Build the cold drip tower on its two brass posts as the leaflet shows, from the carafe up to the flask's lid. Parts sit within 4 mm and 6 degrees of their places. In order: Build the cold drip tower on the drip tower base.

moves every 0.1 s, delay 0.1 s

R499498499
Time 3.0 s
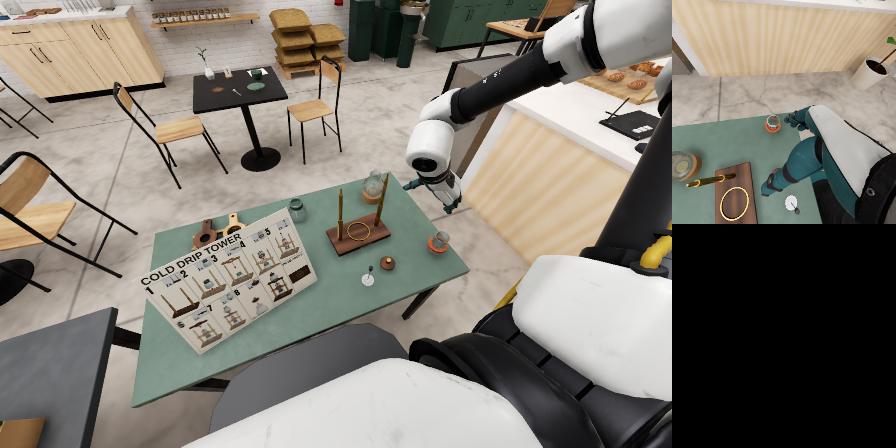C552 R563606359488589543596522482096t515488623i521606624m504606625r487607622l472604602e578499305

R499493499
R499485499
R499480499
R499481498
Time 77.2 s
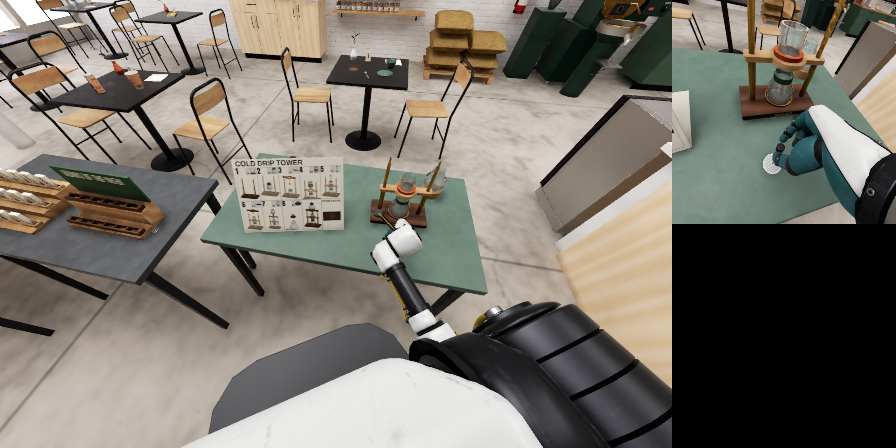C552 R548667367471592527568500573006t515532625i515564626m506543574r490540567l478539560e561629256

Rt500505500i501494500
Rt500503499i500496499r500500499l500500499
Rt501508497i501492497m500500498r500500498l500500498
Rt501513495i502488495m500500497r500500497l501500497
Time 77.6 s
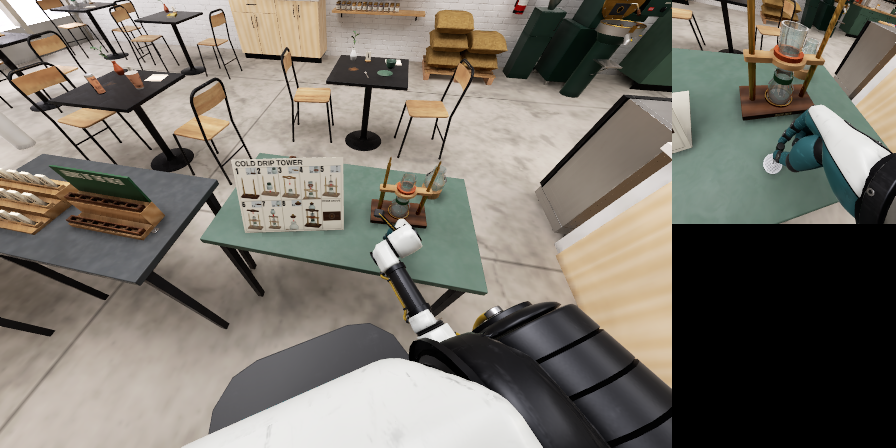C552 R548667367471592527568500573002t515535625i515560626m506544574r490540566l478539560e561629256

R499493500t501514495i502488495r500500497
R499481500i502487496m500500497r500500497l501501497
R500468506500501500500m500500497r500500497
R501459516500502500500m500500497r500500497l501501498
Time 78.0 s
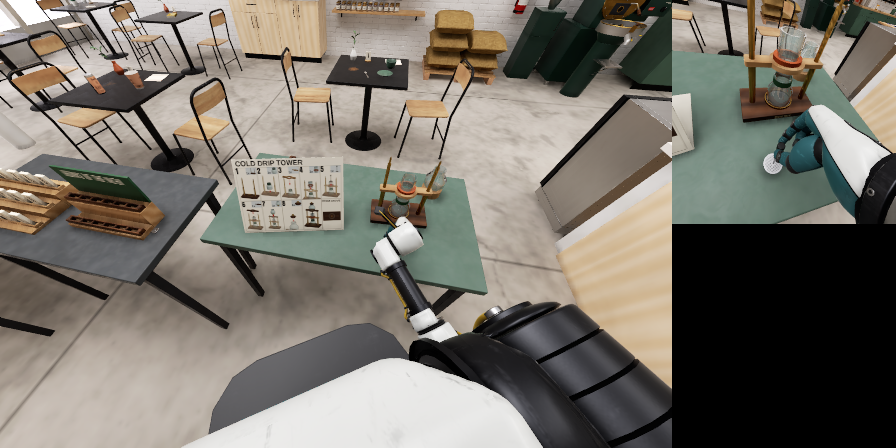C552 R548662367471592527568500573000t515536624i516560625m506544571r490540562l479539556e561628256

R502455525500504500500t502513496m500500497r500500497l500500498
R504454531500506500500
R505455533500509500500m500500497r500501497l500500498
R506456532500511500500
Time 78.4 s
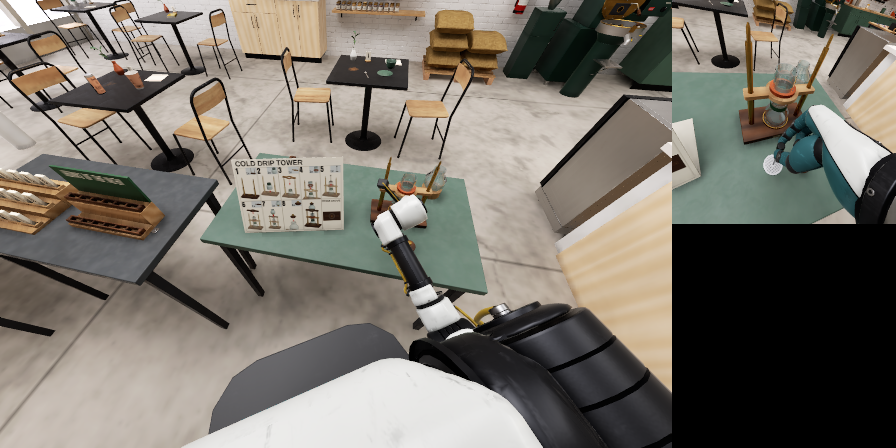C552 R550645377473592529573500568001t515536624i516559626m506544568r490540559l479540554e562626268

R507456530500511500500m500500497l500501498
R509454529500509500500
R512455529500507499500m500500497r499501499
R514457530500506499500
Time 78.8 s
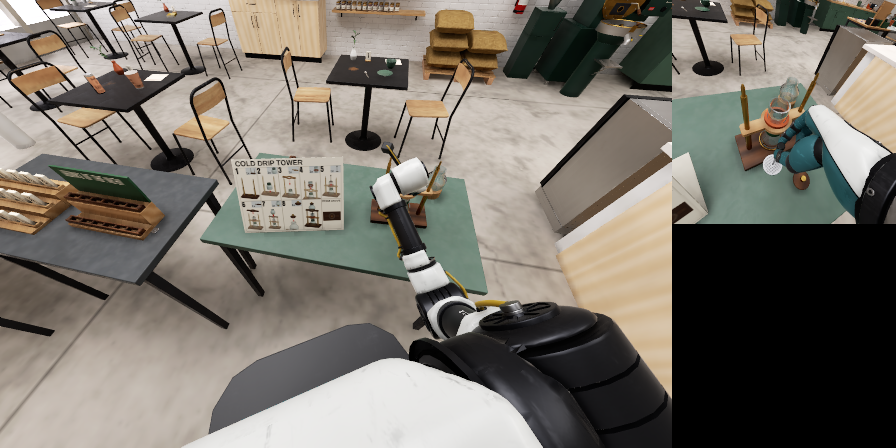C552 R554628390476592532582501558001t515536624i516559626m507544565r490541557l478541552e558621286

R516459530500506499500m500501498r500501499l500501499
R517460531500506500500
R517464531500505500500
R517470530501505500500i502487495r500501499
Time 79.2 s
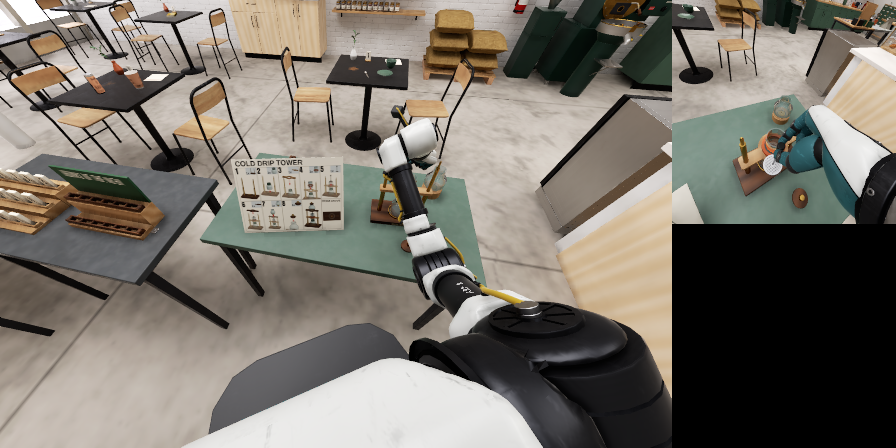C552 R560614401479592534586500552001t515536624i516559626m507545562r490542556l478542551e556611302

R515481525501505500500
R511495517501504500500
R506503509
hold
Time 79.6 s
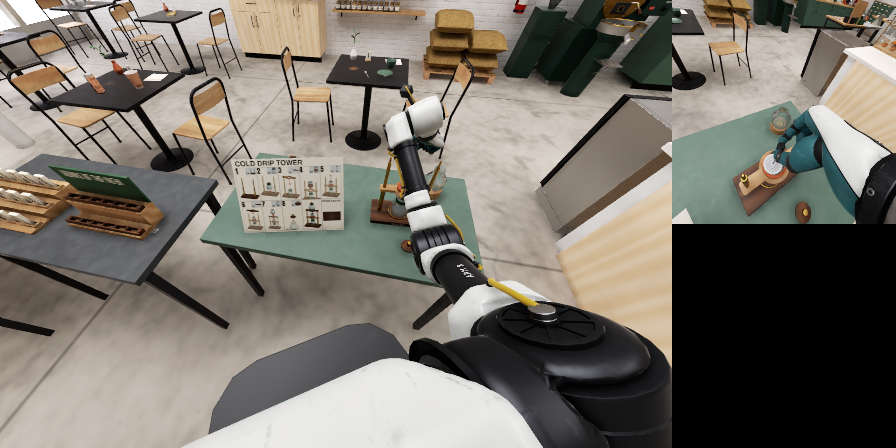C552 R566608412481592535589501546001t515536624i516559625m507545562r490543556l478542551e554602312

hold
hold
hold
hold
hold
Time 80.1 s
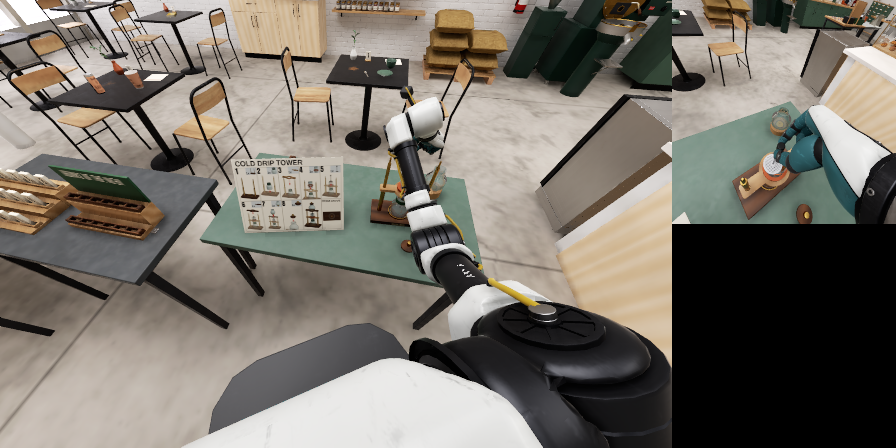C552 R567608413481592536589500546001t515536624i516559625m507545562r490543556l478542551e554602312

hold
R500498497
hold
hold
hold
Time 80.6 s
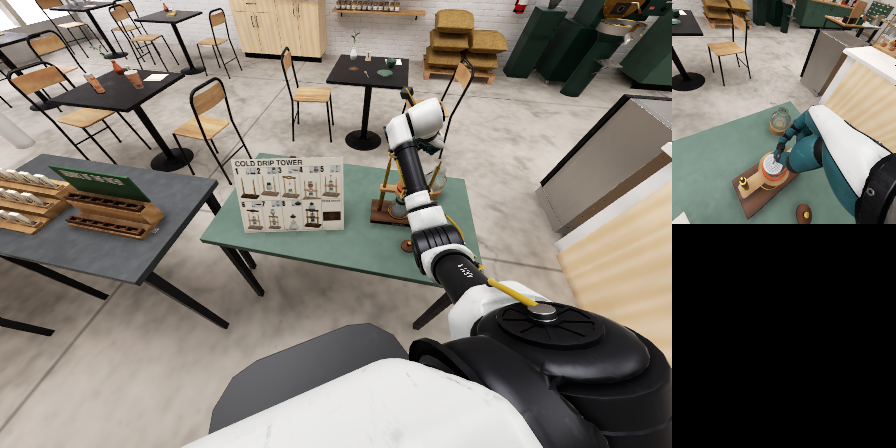C552 R567608412481592536589500546001t515536624i516559625m507545562r490543556l478542551e555602312

hold
R501499498500500499500
R503499498
R505500498501500499500
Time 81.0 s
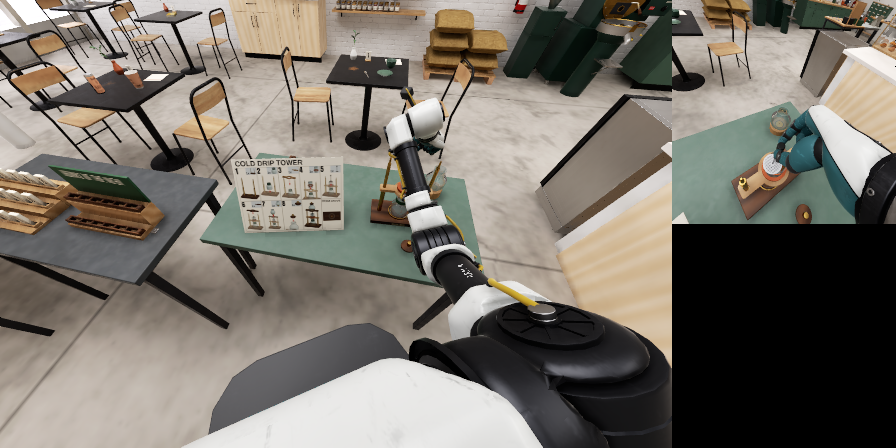C552 R567608412482592535589500546001t515536624i516559625m507545562r490543556l478542551e555602312

R505500498501500499500
R505500497501500498500
R505500497
R503501498
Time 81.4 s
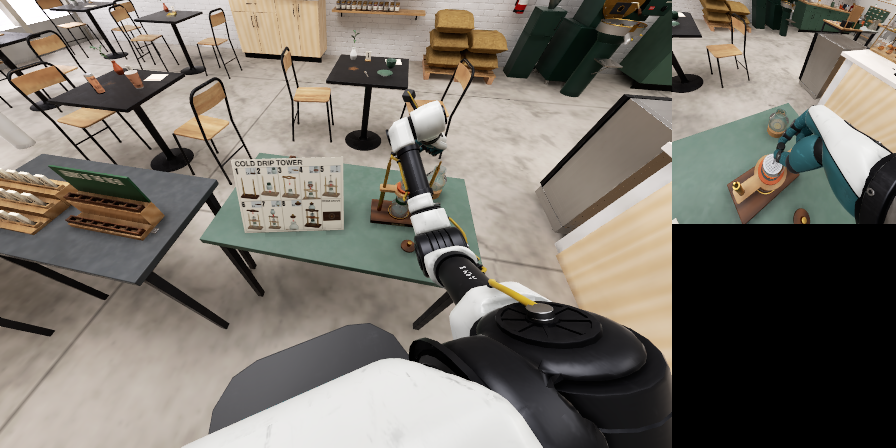C552 R570609412484592536589498546001t515536624i516559625m507545562r490543556l478542551e556603311

R501503499
R499504499
R499504498
R499504498
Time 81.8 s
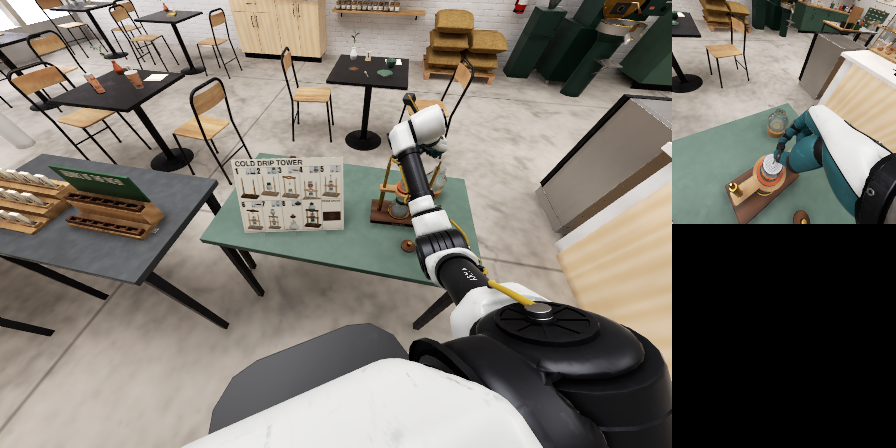C552 R570611412484592536589497546001t515536624i516559625m507545562r490543556l478542551e557603310

R499504498
R499504498
R499503499
hold
